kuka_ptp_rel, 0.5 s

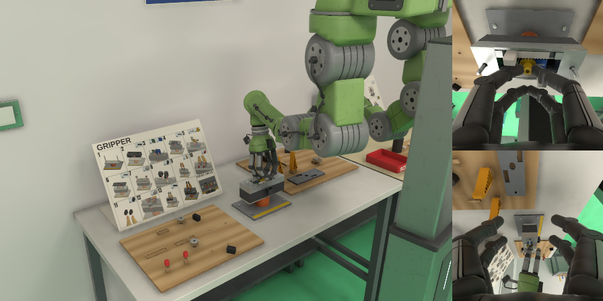R joints 21 -24 57 80 139 159 -71, 419 -217 186, 6 43 -90, -99 13 0, 70, tips 18 -43 146, 18 43 146, -18 43 146, -18 -43 146. L joints -25 -9 69 35 131 138 -124, 428 21 127, -22 5 -97, -13 -99 -2, 8, tips 18 11 146, 18 -12 146, -18 -5 145, -18 5 145. Torso joints 814. Base. Camera -383 977 762, 67 -63 -40, -69 -72 -2

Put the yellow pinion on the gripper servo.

R: PTP_REL {A1 -3.29, A2 10.27, A3 -16.07, A4 -1.76, A5 -1.63, A6 -22.98, A7 12.66}
R: GRIP(65.4)
R: SET_thumb({thumb_x 0.0, thumb_y -0.1, thumb_z 0.1})
R: SET_index({index_x 0.0, index_y 0.9, index_z 0.2})
R: SET_middle({middle_x 0.0, middle_y 0.9, middle_z -0.1})
R: SET_ring({ring_x 0.0, ring_y -0.9, ring_z -0.1})
L: PTP_REL {A1 0.11, A2 -0.66, A3 1.70, A4 -0.34, A5 -0.93, A6 1.26, A7 -1.00}
L: GRIP(15.7)
L: SET_thumb({thumb_x 0.0, thumb_y 12.5, thumb_z 3.3})
L: SET_index({index_x 0.0, index_y -16.9, index_z 5.4})
L: SET_middle({middle_x 0.0, middle_y -15.9, middle_z 5.5})
L: SET_ring({ring_x 0.0, ring_y 15.9, ring_z 5.5})
